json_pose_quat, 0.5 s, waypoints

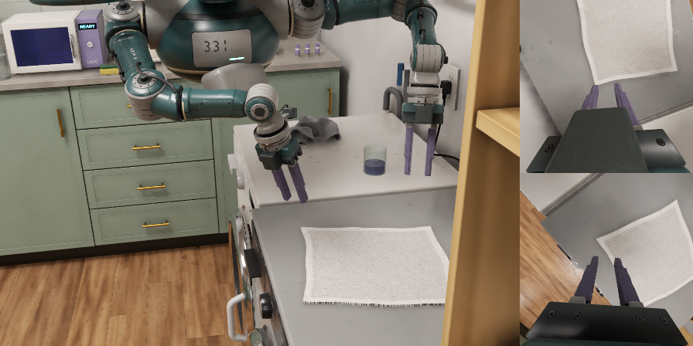R 276 121 112, -16 29 -94, 68 72 11, 30. L 278 384 145, 25 -12 -96, -29 -96 4, 30. Camera 1396 -93 661, -91 12 -40, 14 99 -4
{"right": {"position": [0.276, 0.121, 0.112], "rotation": [0.130, -0.356, -0.919, -0.110], "gripper": 0.030}, "left": {"position": [0.278, 0.384, 0.145], "rotation": [0.039, 0.980, -0.143, 0.134], "gripper": 0.030}}

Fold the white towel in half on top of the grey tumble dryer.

{"right": {"position": [0.243, 0.145, 0.062], "rotation": [0.219, -0.597, -0.748, -0.190]}, "left": {"position": [0.290, 0.411, 0.072], "rotation": [0.070, 0.936, -0.250, 0.237]}}
